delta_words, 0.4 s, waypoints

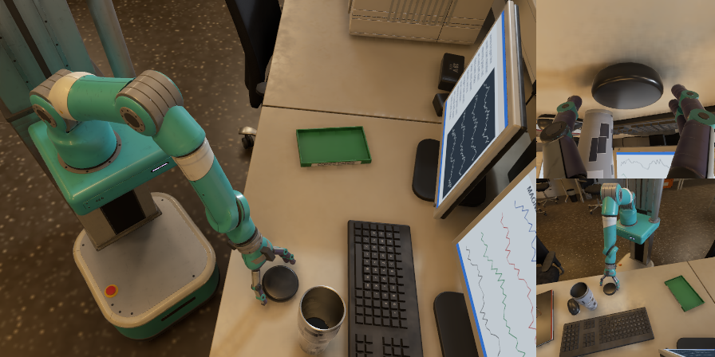R 18 916 381, 44 86 -27, 52 0 85, 100, tips 0 -58 123, 10 57 123, -10 57 123. Camera 948, 0 81 59, 100 0 0

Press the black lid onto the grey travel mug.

R right 8 down 14 near 4 tipaway 0 open 1t500500500i500501500m500501500
